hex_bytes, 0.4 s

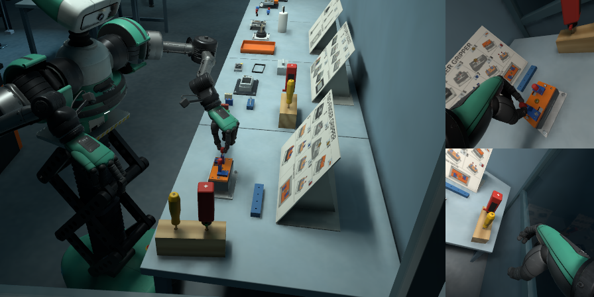R -273 608 761, 0 100 0, 90 0 -43, 65, tips 15 6 124, 23 87 126, 6 87 125, -10 40 66, -21 39 59. L 4 751 1132, -1 100 -4, -77 2 64, 3, tips 15 -32 124, 16 -56 126, 6 -44 68, -9 -40 60, -20 -39 54. Base. Camera 883, 0 55 83, 100 0 0

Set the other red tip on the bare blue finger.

8008008008008008005168008008008008008008008008008008008008008008007FE7FA82D800800800FFF800800800800800800800800800800800800800800800800800800
